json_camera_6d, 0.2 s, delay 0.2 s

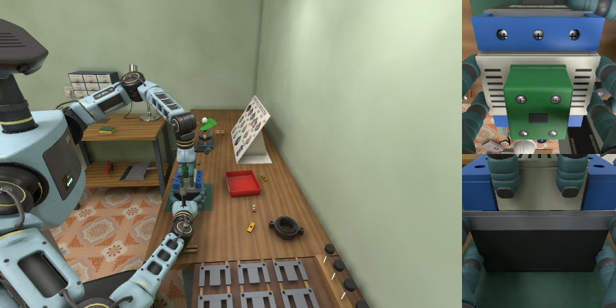R -166 160 822, -8 -36 93, 100 -2 8, 105, tips 19 -60 131, 19 61 132, -19 60 132, -19 -59 132. L -168 88 832, -3 88 47, 7 47 -88, 82, tips 19 49 131, 19 -50 131, -19 -50 131, -19 49 131. Base. Camera 582, 3 -88 -48
{"right": {"position": [-0.166, 0.160, 0.822], "rotation": [0.010, -0.933, -0.360, 0.997, -0.019, 0.077], "gripper": 0.105, "thumb": [0.019, -0.060, 0.131], "index": [0.019, 0.061, 0.132], "middle": [-0.019, 0.060, 0.132], "ring": [-0.019, -0.059, 0.132]}, "left": {"position": [-0.168, 0.088, 0.832], "rotation": [0.997, -0.009, 0.076, 0.072, 0.475, -0.877], "gripper": 0.082, "thumb": [0.019, 0.049, 0.131], "index": [0.019, -0.050, 0.131], "middle": [-0.019, -0.050, 0.131], "ring": [-0.019, 0.049, 0.131]}, "base": [0.000, 0.000, 0.000]}

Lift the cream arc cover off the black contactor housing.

{"right": {"position": [-0.166, 0.167, 0.827], "rotation": [0.013, -0.935, -0.354, 0.997, -0.016, 0.079], "gripper": 0.090, "thumb": [0.019, -0.015, 0.131], "index": [0.019, -0.008, 0.122], "middle": [-0.019, -0.009, 0.122], "ring": [-0.019, 0.008, 0.123]}, "left": {"position": [-0.167, 0.078, 0.827], "rotation": [0.997, -0.010, 0.076, 0.071, 0.473, -0.878], "gripper": 0.068, "thumb": [0.019, 0.007, 0.123], "index": [0.019, 0.012, 0.112], "middle": [-0.019, 0.012, 0.112], "ring": [-0.019, -0.012, 0.112]}, "base": [0.000, 0.000, 0.000]}
